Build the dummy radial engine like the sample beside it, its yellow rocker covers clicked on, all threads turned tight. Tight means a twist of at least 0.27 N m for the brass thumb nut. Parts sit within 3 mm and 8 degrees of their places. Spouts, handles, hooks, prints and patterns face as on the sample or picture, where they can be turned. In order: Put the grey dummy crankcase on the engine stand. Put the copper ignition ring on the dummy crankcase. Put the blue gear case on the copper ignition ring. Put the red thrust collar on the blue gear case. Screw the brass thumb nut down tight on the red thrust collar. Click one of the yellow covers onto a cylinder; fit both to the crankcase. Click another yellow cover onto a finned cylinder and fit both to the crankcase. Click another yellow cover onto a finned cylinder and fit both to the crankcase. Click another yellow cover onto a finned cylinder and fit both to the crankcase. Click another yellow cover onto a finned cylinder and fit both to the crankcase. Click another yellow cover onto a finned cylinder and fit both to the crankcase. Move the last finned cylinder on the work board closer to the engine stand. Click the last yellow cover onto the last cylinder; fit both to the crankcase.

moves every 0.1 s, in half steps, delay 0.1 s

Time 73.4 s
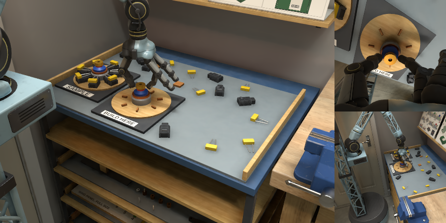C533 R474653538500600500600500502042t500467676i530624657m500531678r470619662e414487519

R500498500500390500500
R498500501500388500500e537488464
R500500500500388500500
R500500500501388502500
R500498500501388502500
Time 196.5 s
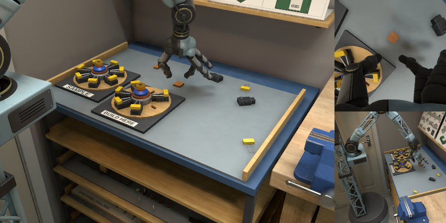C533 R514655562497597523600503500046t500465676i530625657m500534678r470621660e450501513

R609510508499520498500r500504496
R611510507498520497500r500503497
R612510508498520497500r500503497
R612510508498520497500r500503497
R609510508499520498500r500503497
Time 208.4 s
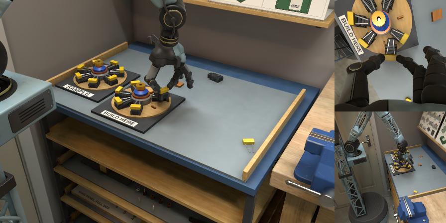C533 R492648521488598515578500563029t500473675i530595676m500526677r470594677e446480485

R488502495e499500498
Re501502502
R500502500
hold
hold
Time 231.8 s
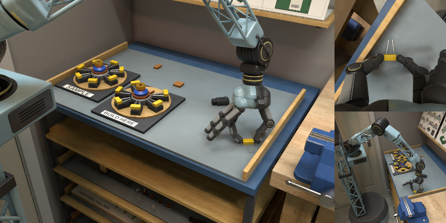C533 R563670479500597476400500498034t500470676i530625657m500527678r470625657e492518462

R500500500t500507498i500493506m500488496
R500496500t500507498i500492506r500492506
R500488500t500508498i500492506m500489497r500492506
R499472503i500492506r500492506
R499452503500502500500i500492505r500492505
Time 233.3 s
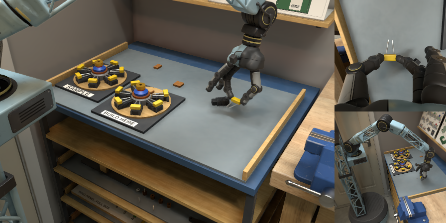C533 R557652518481597485440500580030t500471676i530598675m500525678r470598675e487520482

R481500602500570500500
R484500591500562500500
R489502567500550500500
R493500544502534499500
R495500524503518501500
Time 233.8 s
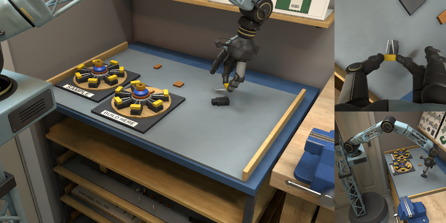C533 R554652539476597496486501599030t500471676i530598675m500525678r470598675e485524491

hold
R498500501500502500500
R500500500
hold
hold
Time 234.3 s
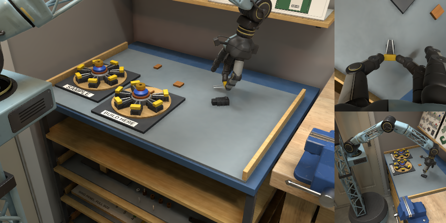C533 R553652540476597497489500599030t500471676i530598675m500525678r470598675e485525492

R500512500
R501522502
R501536502
R504540502
R503538501
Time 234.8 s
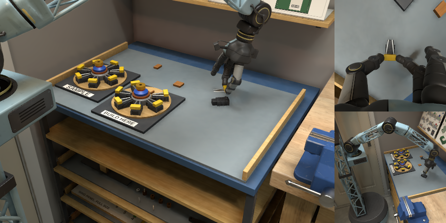C533 R554658541476597497489500599030t500471676i530598675m500525678r470598675e487529492

R500530500
R500520500
R500512500
R500508500
R498508501
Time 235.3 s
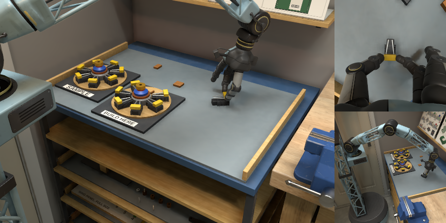C533 R554663541476597497489500599030t500471676i530598675m500525678r470598675e488532493

R497506499
R500504500
hold
R500502500
hold
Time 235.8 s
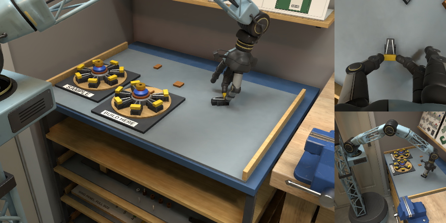C533 R554664541476597497489500599030t500471676i530598675m500525678r470598675e488532493

hold
Rt500515495i500503498m500479493r500503498
Rt500524491m500465485
R500504500t500529488i500501499m500459480r500502499
R500506500t500529487i500498501r500498500
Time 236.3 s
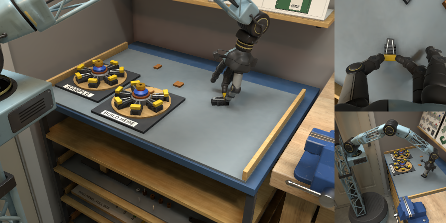C533 R554664541476597497489500599028t500472675i530600674m500524677r470601674e488532493

R500510500i500497501m500459480r500497501
R500514500i500496501r500497501
R500518500i500497501r500497501
R500522500
R500522500t500528489i500499501m500458479
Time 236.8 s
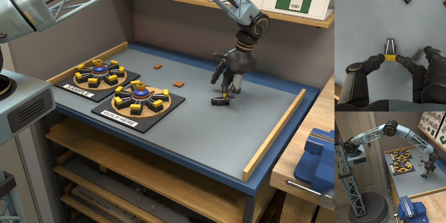C533 R554665541476597497489501599028t500473674i530596676m500524677r470595676e489533494

R500524500
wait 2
R498516501t500524491i500499500m500463483r500499501
R498506501t500521493m500467486
R500488500t500519494m500470488
R497466499t500517495m500472489
R488440503502496499500t500517495m500475490
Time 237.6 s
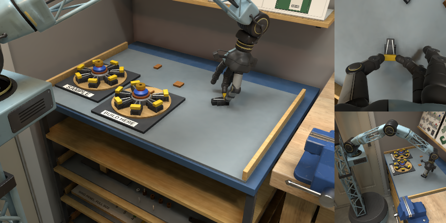C533 R554663541476597497489501599028t500472675i530594676m500524677r470594677e488531493

R474428506502490499500t500516495m500476491
R452434512500482500500m500478492
R431452517499476503500
R412470524499468503500t500516495
R401484526500464500500m500479492
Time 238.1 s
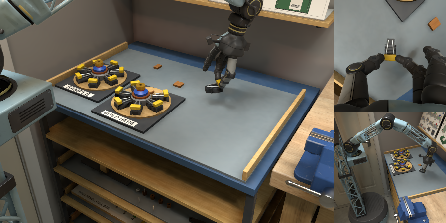C533 R543649543477597494475500597029t500472675i530594676m500524677r470594677e479516493

R397494526500462500500
R395496527498460501500
R395498527498460501500
R395500527500462500500
R394500525500462500500
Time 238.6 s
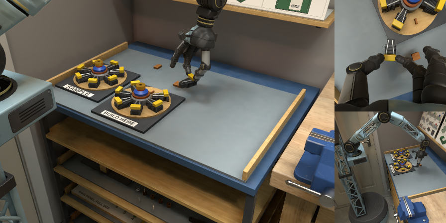C533 R516648550481597486444500583029t500472676i530594676m500524677r470594677e467504497

R396498524498462501500
R401498526499464503500
R411500522501468502500
R433500516500474500500
R451500511500482500500t500515495m500480493
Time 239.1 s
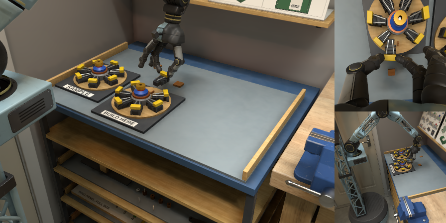C533 R492648556486597481421500561029t500472676i530594676m500524677r470594677e457498501

R474502506498490501500
R491502501
R500502500
hold
hold
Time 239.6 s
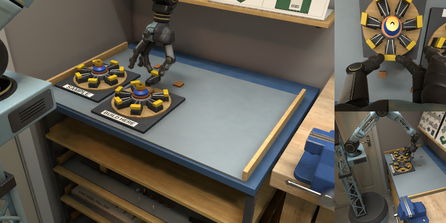C533 R487648557487597479417500556029t500472675i530594676m500524678r470594677e456497503

hold
R500500500
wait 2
R499510503499500498500
R498522504497500495500
R498536504496500493500
R497540502496500493500
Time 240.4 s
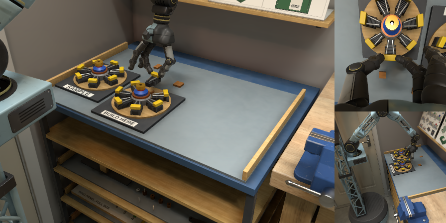C533 R487651558489597478417503556029t500472675i530594676m500524678r470594677e455499506

R498536501
R498530501
R499522498
R499514498
R499510498
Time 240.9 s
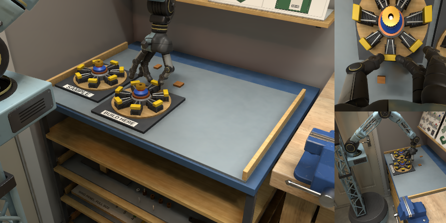C533 R487659558491597477417506556029t500472675i530594676m500524678r470594677e456503510

R500508500
R500508500
hold
R499506498
hold
hold
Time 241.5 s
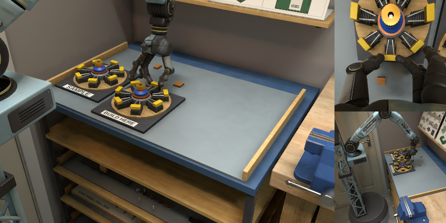C533 R487660558491597477417506556031t500471676i530594676m500525678r470594677e456504510

Rt500508498m500490497
Rt500499500m500499500
Rm500501500
R500504500t500499500
Rt500499500
R500500500t500499500m500501500
R499492498t500495500i500502499m500505500r500502499
R499482498t500494500i500515492m500506500r500516492
R498462497502500499500t500495500i500520489r500523487
R497444495503500498500t500499500i500517490r500522486
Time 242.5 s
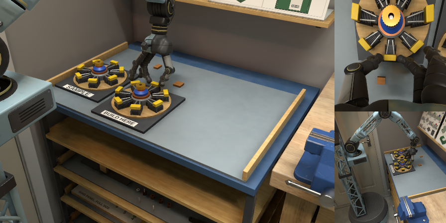C533 R486658558491597477417506556042t500466676i530602673m500531678r470603673e455501508

R492426486510500497500i500515490r500515488
R488418477516500495500i500512491r500509493
R483412468523500491500i500510492r500508493
R481414465524500490500r500505496
R482424469521500492500r500503497
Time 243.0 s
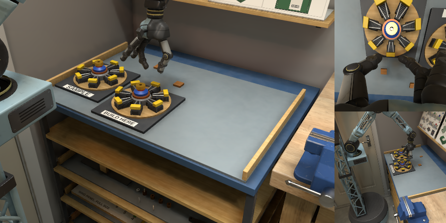C533 R484639553497599490417503556044t500466676i530623659m500532678r470623659e444482491

R490438478516502495500
R496458489
R498474497503500501500r500504496
hold
R500498500500500500500
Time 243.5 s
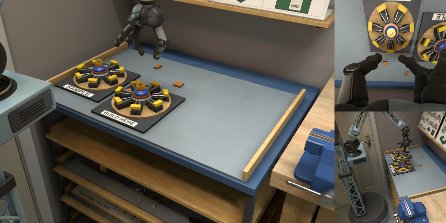C533 R482626549500600500418500557044t500466676i530624657m500533678r470621660e438474481

hold
hold
hold
hold
hold
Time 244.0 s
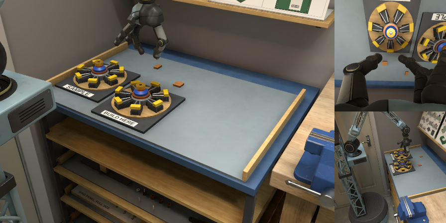C533 R482626549500600500418500557044t500466676i530624657m500533678r470622660e438474481

hold
hold
hold
hold
hold
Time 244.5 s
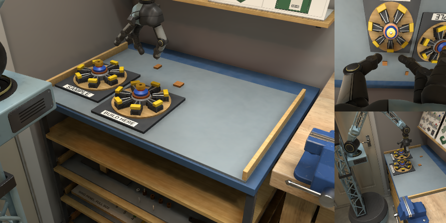C533 R482626549500600500418500557044t500466676i530624657m500533678r470622660e438474481

done
